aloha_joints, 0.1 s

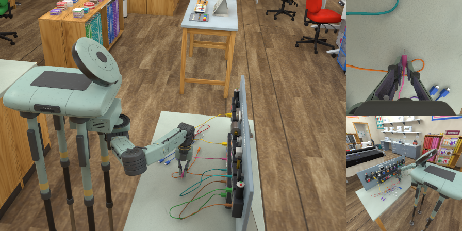R joints 69 107 -82 133 107 -87 157, 568 -10 40, 0 -6 -100, -100 4 0, 11. Torso joints 582. Base. Camera 672 -1475 1259, -10 85 -52, 99 13 3
[1.196, 1.869, -1.428, 2.322, 1.860, -1.523, 2.747, 0.09, 0.582, 0.000, 0.000, 0.000]

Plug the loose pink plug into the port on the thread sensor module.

[1.206, 1.921, -1.289, 2.264, 1.982, -1.611, 2.631, 0.00, 0.581, 0.000, 0.000, 0.000]
